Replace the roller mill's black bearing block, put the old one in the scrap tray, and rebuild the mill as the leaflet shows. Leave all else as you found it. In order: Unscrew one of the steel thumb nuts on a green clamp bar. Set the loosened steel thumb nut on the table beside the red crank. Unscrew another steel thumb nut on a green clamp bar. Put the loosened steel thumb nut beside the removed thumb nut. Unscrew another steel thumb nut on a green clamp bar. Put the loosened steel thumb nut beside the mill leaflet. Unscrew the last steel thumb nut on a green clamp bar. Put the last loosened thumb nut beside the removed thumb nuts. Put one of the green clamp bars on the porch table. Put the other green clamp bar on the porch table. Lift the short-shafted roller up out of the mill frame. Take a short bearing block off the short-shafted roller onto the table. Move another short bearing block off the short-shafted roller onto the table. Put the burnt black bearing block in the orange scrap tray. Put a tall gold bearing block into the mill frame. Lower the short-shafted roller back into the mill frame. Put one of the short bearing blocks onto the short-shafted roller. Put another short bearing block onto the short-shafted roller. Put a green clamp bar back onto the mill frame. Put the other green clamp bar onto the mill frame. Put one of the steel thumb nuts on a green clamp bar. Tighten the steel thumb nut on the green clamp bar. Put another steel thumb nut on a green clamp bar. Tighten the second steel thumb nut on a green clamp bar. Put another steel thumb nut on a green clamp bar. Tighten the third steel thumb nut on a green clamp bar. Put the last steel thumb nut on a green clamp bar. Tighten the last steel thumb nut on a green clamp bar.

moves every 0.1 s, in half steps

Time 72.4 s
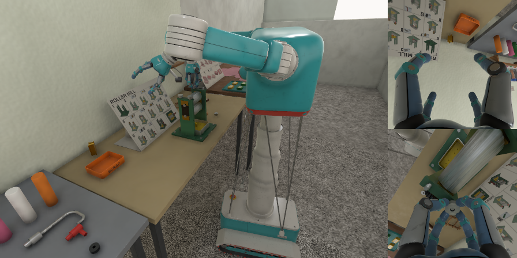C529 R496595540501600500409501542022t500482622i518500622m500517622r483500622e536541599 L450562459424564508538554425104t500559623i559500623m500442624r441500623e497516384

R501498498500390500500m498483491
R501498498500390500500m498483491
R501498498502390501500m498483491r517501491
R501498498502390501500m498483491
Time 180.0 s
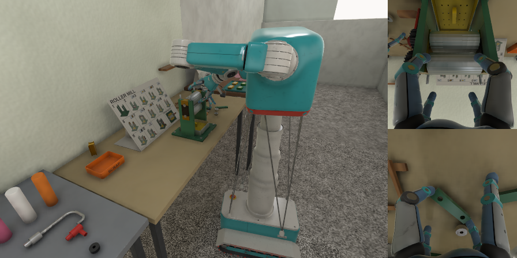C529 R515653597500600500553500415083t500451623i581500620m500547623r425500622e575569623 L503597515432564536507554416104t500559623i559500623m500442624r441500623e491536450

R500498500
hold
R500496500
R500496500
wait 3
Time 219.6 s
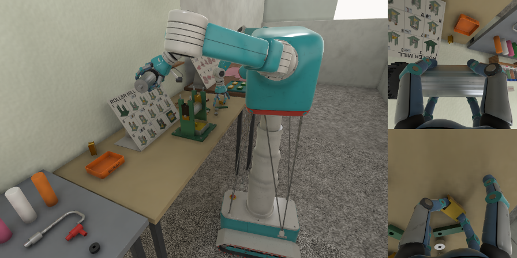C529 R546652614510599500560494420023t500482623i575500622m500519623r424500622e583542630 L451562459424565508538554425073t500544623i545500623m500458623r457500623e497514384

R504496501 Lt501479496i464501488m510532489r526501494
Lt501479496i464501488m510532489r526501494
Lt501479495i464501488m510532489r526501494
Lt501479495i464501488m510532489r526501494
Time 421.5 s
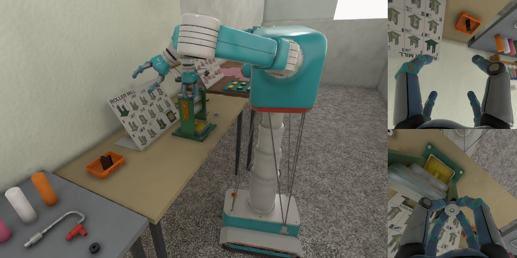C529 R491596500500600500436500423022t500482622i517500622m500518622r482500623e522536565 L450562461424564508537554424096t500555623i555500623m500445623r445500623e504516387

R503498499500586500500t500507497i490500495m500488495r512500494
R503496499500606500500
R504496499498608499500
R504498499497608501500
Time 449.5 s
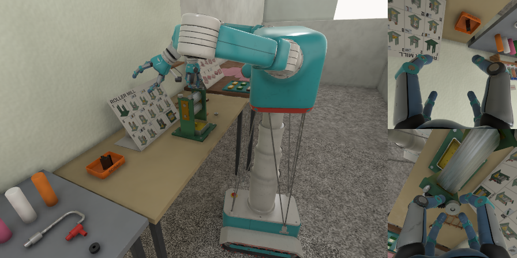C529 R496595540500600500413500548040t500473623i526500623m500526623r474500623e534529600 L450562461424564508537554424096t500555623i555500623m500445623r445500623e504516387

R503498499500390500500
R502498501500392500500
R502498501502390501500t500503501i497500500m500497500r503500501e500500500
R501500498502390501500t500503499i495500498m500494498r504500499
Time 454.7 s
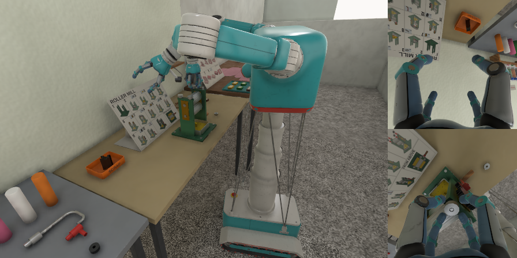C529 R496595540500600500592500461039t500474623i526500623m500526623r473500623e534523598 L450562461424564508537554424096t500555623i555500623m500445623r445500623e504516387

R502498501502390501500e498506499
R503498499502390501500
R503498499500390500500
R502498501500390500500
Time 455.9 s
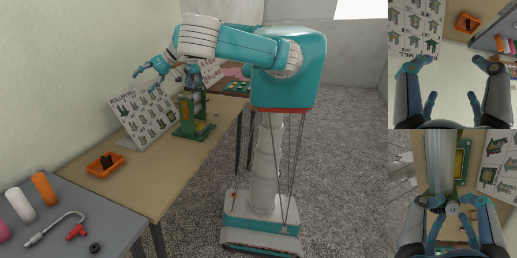C529 R496595540500600500456500590039t500474623i527500623m500526623r473500623e534528599 L450562461424564508537554424096t500555623i555500623m500445623r445500623e504516387

R502498501502392501500
R503500499500390500500e500500500
R503500499500390500500
R502498501502390501500
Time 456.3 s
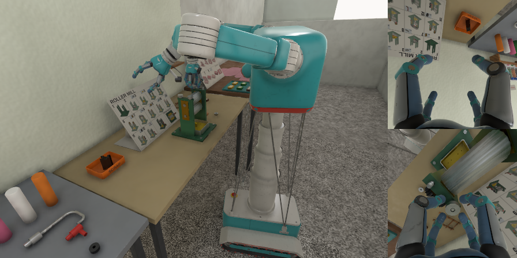C529 R496595540500600500404500529039t500474623i527500623m500526623r473500623e534529600 L450562461424564508537554424096t500555623i555500623m500445623r445500623e504516387

R502498501503392499500
R501498498501392498500t500503500i497500500m500497500r503500500
R501498498500390500500t500503499i497500499m500496499r504500499
R502498501500398500500t500507498i491500498m500490497r510500497
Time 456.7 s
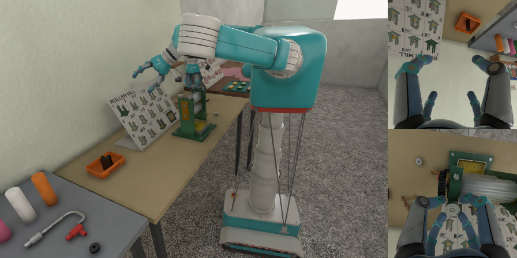C529 R495595540500600500412500452035t500476623i525500623m500525623r475500623e534531600 L450562461424564508537554424096t500555623i555500623m500445623r445500623e504516387

R502498501502432501500t500504500i496500500m500496500r505500500
R502498501502474501500t500503501i498500501m500498501r503500501
R503498499500494500500t500502501i498500501m500504501r502500501
Rt500503501i497500501m500503501r503500501
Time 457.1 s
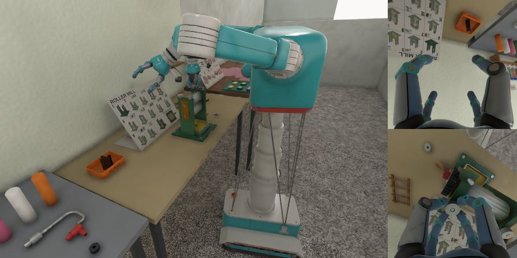C529 R496595540500600500431500427027t500480623i521500623m500521623r480500623e534531600 L450562461424564508537554424096t500555623i555500623m500445623r445500623e504516387

Rt500503500i496500500r501500500
Rt500503498i496500498m500494498r505500497
R501498498500508500500t500506497i492500496m500488496r510500495
R500498500500544500500t500508496i488500494m500485494r514500493
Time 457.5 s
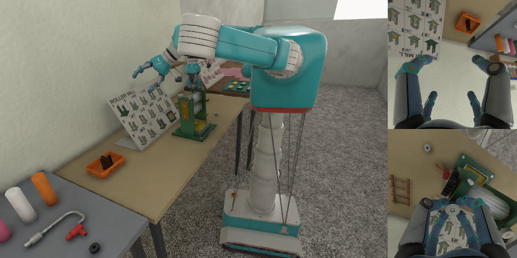C529 R496595540500600500431500428025t500482623i519500623m500521622r481500623e534531600 L450562461424564508537554424096t500555623i555500623m500445623r445500623e504516387

R503498499499584502500t500508496m500489495e501488498
R503498499499604502500t500508496i488500494
R502498501500610500500m500489495r513500494
R502496501498610499500t500508496
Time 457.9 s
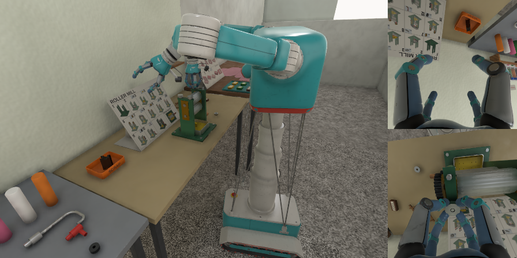C529 R496596540500600500400500491022t500483622i518500622m500518622r483500622e534530599 L450562461424564508537554424096t500555623i555500623m500445623r445500623e504516387

R502496501499610502500i488500494r514500494
R502498501499610502500t500509496i487500494m500488495
R502498501500610500500t500510495i486499493m500487494r515499493
R502498501498610499500i485499492m500486493r516499492e501486498
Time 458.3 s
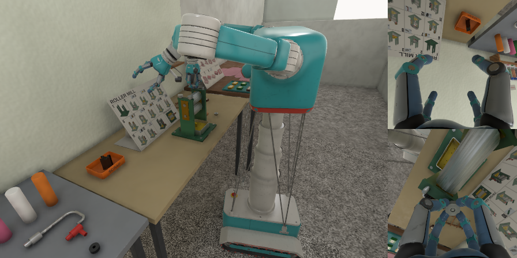C529 R496596540500600500425500567022t500483622i518500622m500518622r483500622e534529599 L450562461423564508537554424096t500555623i555500623m500445623r445500623e504516387

R502498501497608501500t500511494i483499491m500485492r517499491
R502498501499610502500i483499491r517499491
R502498501500610500500i484499491m500485493r517499491
R502498501500610500500i484499491r517499491
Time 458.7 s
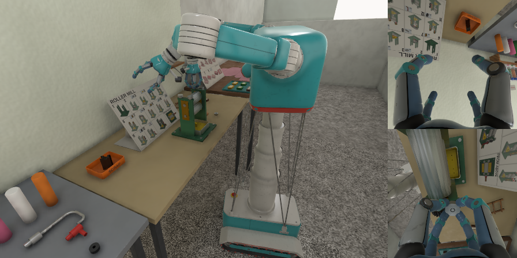C529 R495596540500600500497500600021t500483622i518500622m500518621r483500622e534527599 L450562461424564508537554424096t500555623i555500623m500445623r445500623e504516387

R502496501499610502500i484499491r517499491
R504496501499610502500i484499492r517499491
R504498501500610500500i484499492r517499491
R504498501498608499500i484498492r517498491
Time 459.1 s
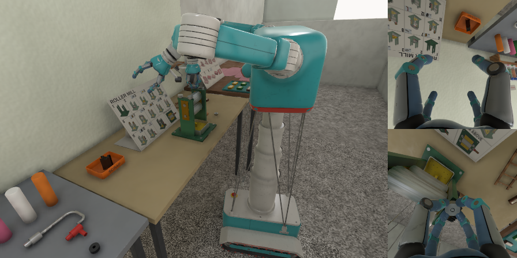C529 R495596540500600500571500571021t500483622i518500622m500518622r483500622e534526599 L450562461424564508537554424096t500555623i555500623m500445623r445500623e504516387

R504498501500608500500i484498492r517498491e503484499
R504498501500612500500i484498492r517498491
R504498501500610500500i484498492m500486493r517498491
R504498501500610500500i484498492r517498491
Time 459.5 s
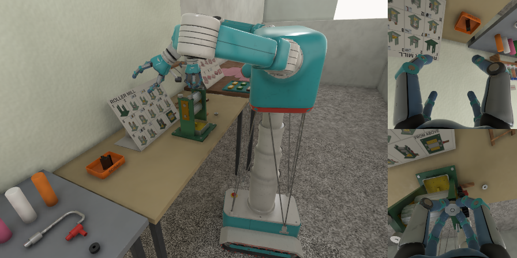C529 R495596540500600500600500498021t500483622i518500622m500518622r483500622e534524598 L450562461424564508537554424096t500555623i555500623m500445623r445500623e504516387

R504498501500610500500i484498492r517498491
R504498501500610500500i484498492r517498491
R504498501499610502500i484498492r517498491
R504498499500610500500i484497492r517497491
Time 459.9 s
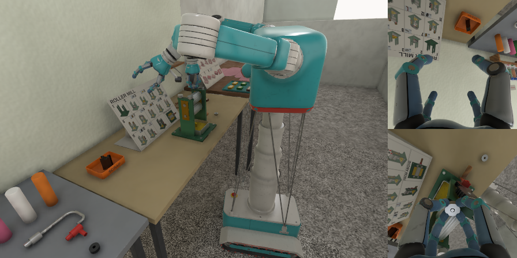C529 R495596540500600500567500426021t500483622i517500622m500518622r483500622e534522597 L450562461424564508537554424096t500555623i555500623m500445623r445500623e504516387

R504498499500610500500i484497492r517497491e502480494
R504498499500610500500i484497492r517497491
R504498499500602500500t500508496i488498494m500489495r513498494
R504498499500566500500t500503499i496499498m500496498r505499498
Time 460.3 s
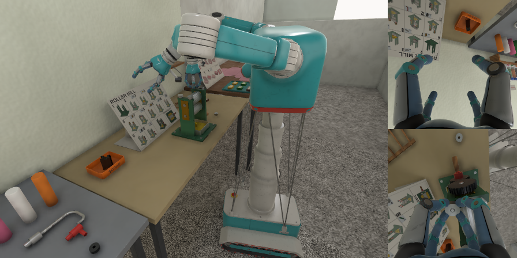C529 R495596540500600500494500400021t500483622i518500622m500518622r483500622e534519596 L450562461424564508537554424096t500555623i555500623m500445623r445500623e504516387

R504498499500524500500t500499500i501500500m500501500r499500500
Rt500498500i502500500m500502500r498500500
R503498499500492500500t500497500i503500500m500503500r497500500
R502498501500454500500t500496500i504500500m500504500r497500500
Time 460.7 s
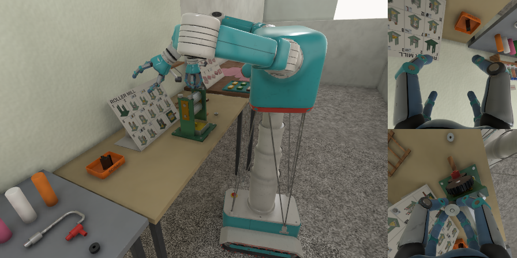C529 R495596540500600500485500401026t500481622i520500622m500520622r480500623e534518596 L450562461424564508537554424096t500555623i555500623m500445623r445500623e504516387

R502498501500414500500t500494501i505500501m500506501r493500500
R503498499500394500500i505500501m500504501r495500500
R503498499502390501500t500496500i504500501m500503501r496500500
R502498501502390501500t500498500
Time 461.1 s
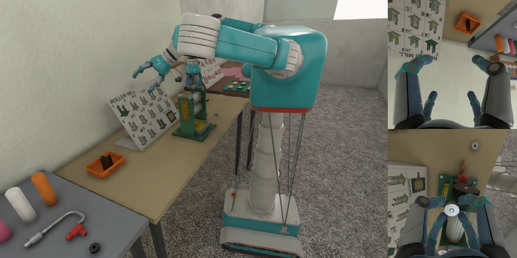C529 R496596540500600500553500415037t500475623i525500623m500525623r474500623e534521597 L450562461424564508537554424096t500555623i555500623m500445623r445500623e504516387

R500498500500390500500
R500498500500392500500i501500500m500501500
R503498499500392500500e498506499
R503498499502390501500
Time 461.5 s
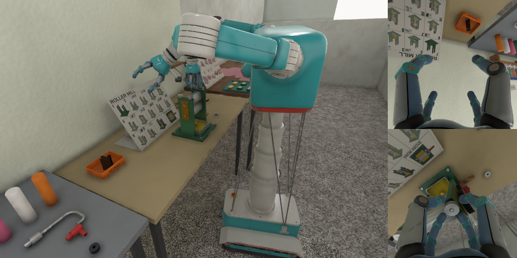C529 R495596540500600500596500470039t500474623i526500623m500526623r474500623e534523598 L450562461424564508537554424096t500555623i555500623m500445623r445500623e504516387

R503498499502390501500
R502498501500390500500
R502498501500390500500
R500498500502390501500
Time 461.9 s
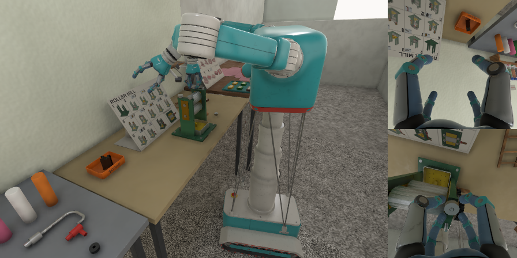C529 R496596540500600500582500558039t500474623i526500623m500526623r473500623e534526599 L450562461424564508537554424096t500555623i555500623m500445623r445500623e504516387

R501498498502392501500
R503500499501392498500e500502500
R502498501501390498500
R502498501500390500500
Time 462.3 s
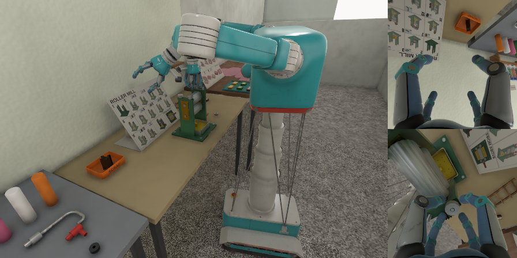C529 R496596540500600500515500599039t500474623i526500623m500526623r473500623e534527599 L450562461424564508537554424096t500555623i555500623m500445623r445500623e504516387

R503498499500392500500
R503498499502390501500
R500498500502390501500
R502498501500392500500
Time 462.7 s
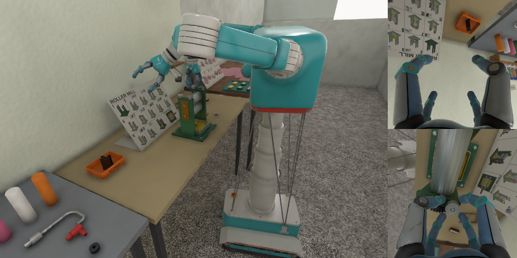C529 R495596540500600500439500579039t500474623i526500623m500526623r473500623e534529599 L450562461424564508537554424096t500555623i555500623m500445623r445500623e504516387

R502498501500390500500
R502498501502390501500e500500500
R503498499502390501500
R501498498501390498500
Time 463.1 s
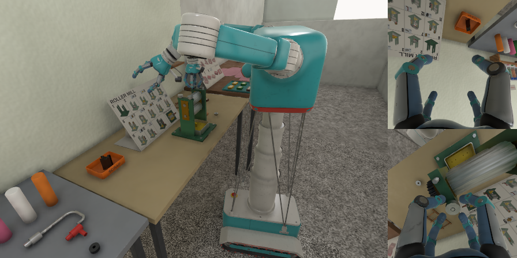C529 R496596540499600500400499510039t500474623i526500623m500526623r473500623e534530600 L450562461424564508537554424096t500555623i555500623m500445623r445500623e504516387

R503500499501390498500t500503500i497500500m500497500r503500500
R502498501502390501500t500503499i495500499m500495499r505500499
R502498501502398501500t500503500i497500500m500497500r503500500
R503498499500434500500t500504500i496500500m500496500r504500500
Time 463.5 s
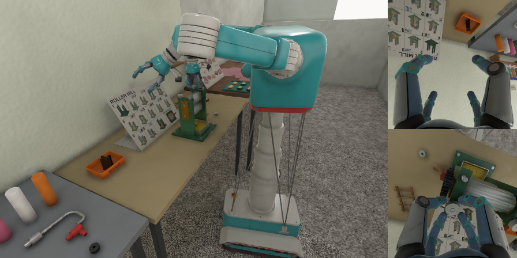C529 R496596540500600500423500436033t500477622i523500623m500523623r477500623e534531600 L450562461424564508537554424096t500555623i555500623m500445623r445500623e504516387

R503498499500472500500i496500501m500496501r503500501
Rt500504500i496500500m500496500r504500500
Rt500504500i495500500m500495500r505500500
Rt500502499i496500498m500495498r504500498
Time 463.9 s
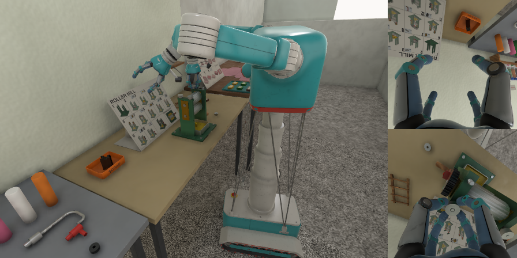C529 R496596540500600500432500427026t500481623i519500623m500520624r480500623e534532600 L450562461424564508537554424096t500555623i555500623m500445623r445500623e504516387

Rt500506497i489500495m500488495r511500495
R500498500500506500500t500511494i482500490m500481489r518500490
R502498501500540500500t500518490i473500483m500472482r527500483e501490498
R502498501500574500500t500519489i472500481m500471481r528500482
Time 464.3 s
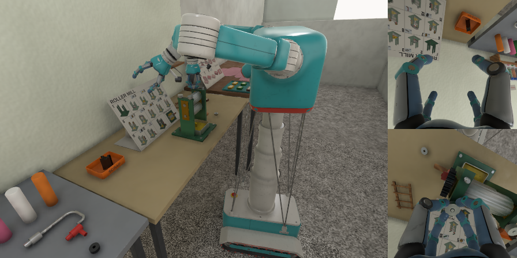C529 R496596540500600500418500442021t500483622i517500622m500518622r483500622e534531600 L450562461424564508537554424096t500555623i555500623m500445623r445500623e504516387

R502496501499592502500
R502496501499594502500i473500482
R502496501497596501500r526500483
R502496501498596499500
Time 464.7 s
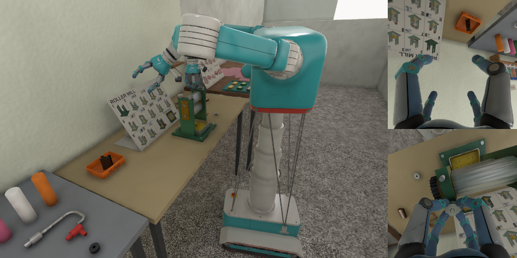C529 R496596540500600500400500508021t500483621i517500622m500518622r483500622e534530600 L450562461423564508537554424096t500555623i555500623m500445623r445500623e504516387

R502496501500596500500
R502496501500596500500
R502496501499594502500
R502496501499596502500e501486498
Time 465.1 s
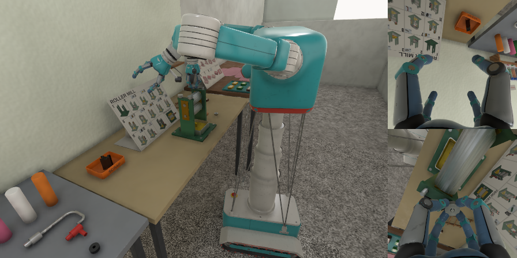C529 R495596540500600500429500570021t500483621i517500622m500517622r483500622e534530599 L450562461424564508537554424096t500555623i555500623m500445623r445500623e504516387

R502496501500596500500
R502496501498594499500
R502496501499580502500
R504496501499564502500
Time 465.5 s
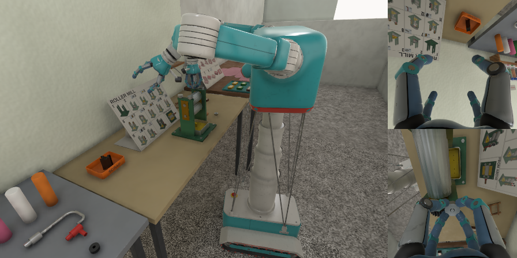C529 R495596540500600500479500598021t500483622i517500622m500517622r483500622e534528599 L450562461424564508537554424096t500555623i555500623m500445623r445500623e504516387

R504496501500558500500
R502496501500556500500
R502496501500556500500
R504496501500556500500
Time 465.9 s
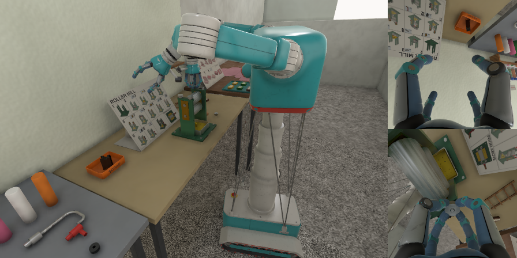C529 R495596540500600500526500596021t500483622i517500622m500517622r483500622e534527599 L450562461424564508537554424096t500555623i555500623m500445623r445500623e504516387

R504496501500556500500
R504496501499556502500
R504496501499556502500m500474483
R502496501500556500500e499488496
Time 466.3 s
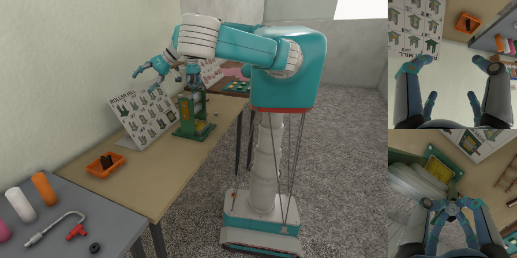C529 R495596540500600500563501578020t500483622i517500622m500517622r483500621e534527599 L450562461424564508537554424096t500555623i555500623m500445623r445500623e504516387

R503496499500558500500
R504496499500554500500
R504496499500542500500
R503496499500528500500
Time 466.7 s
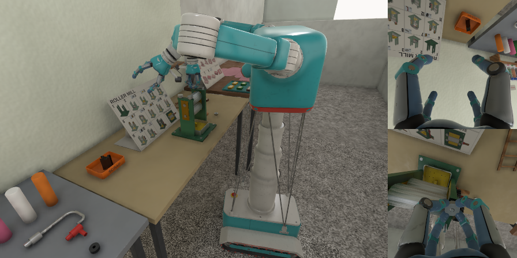C529 R495596540500600500584500554020t500483622i516500621m500516621r483500621e534525598 L450562461424564508537554424096t500555623i555500623m500445623r445500623e504516387

R503496499500522500500
R503498499500496500500
Rt500518489i474499483r525499484
hold
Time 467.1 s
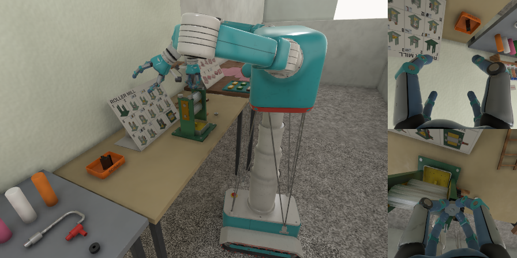C529 R495596540500600500585500553022t500482622i518500622m500517622r482500622e534525598 L450562461424564508537554424096t500555623i555500623m500445623r445500623e504516387

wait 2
Rt500512493i482499490m500482490r518499490
Rt500503498i495500498m500495498r504500498
Rt500499500i501500500m500501500r499500500
Rt500498500i502500500m500502500r498500500
Rt500497500i503500500m500503500r497500500
Rt500495500i505500500m500505500r495500500
R502498501t500495501i506500501m500506501r494500501
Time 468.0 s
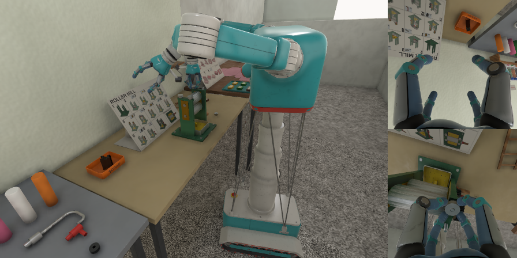C529 R495596540500600500585500552030t500478622i522500622m500521622r479500622e534525598 L450562461424564508537554424096t500555623i555500623m500445623r445500623e504516387

Rt500496501m500506501r495500501
Rt500497501i504500501r496500501
hold
hold
hold
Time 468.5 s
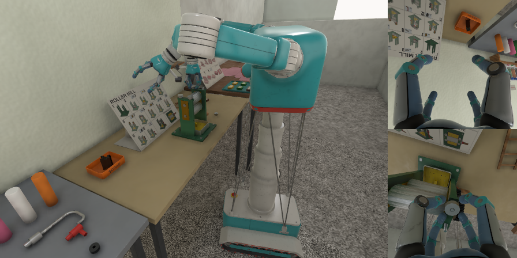C529 R495596540500600500585500552038t500474623i526500623m500526623r474500623e534525598 L450562461424564508537554424096t500555623i555500623m500445623r445500623e504516387

R503480499t500499500
R504464501500496500500
R511458506500486500500
R519464512500474500500
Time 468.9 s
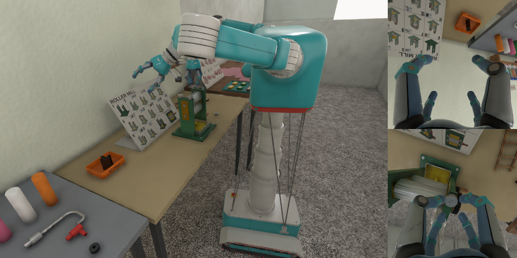C529 R497589540500600500581500558039t500473623i526500623m500526623r474500623e535522599 L450562461424564508537554424096t500555623i555500623m500445623r445500623e504516387

R530478524502468501500
R540492532502464501500i501500500m500501500r499500500
R545500536500464500500
R547504536500464500500
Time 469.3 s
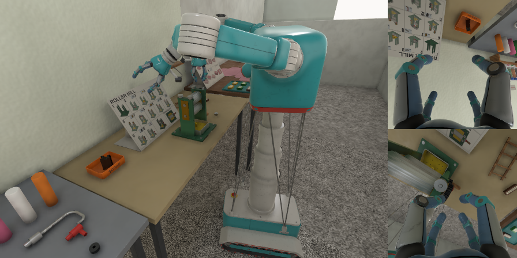C529 R504588546499600500566500575040t500473623i527500623m500527623r473500623e541521607 L450562461424564508537554424096t500555623i555500623m500445623r445500623e504516387

R547506536500464500500
R545508536501464498500
R542512532501464498500
R539518529500464500500
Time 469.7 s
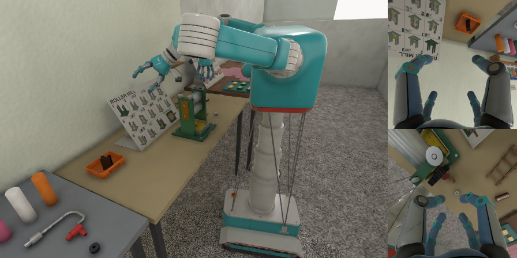C529 R513590554500600500543500590040t500473623i527500623m500527623r473500623e548522615 L450562461424564508537554424096t500555623i555500623m500445623r445500623e504516387

R536522526500464500500
R532526525500464500500e526506523
R529532522500464500500
R525538519500464500500
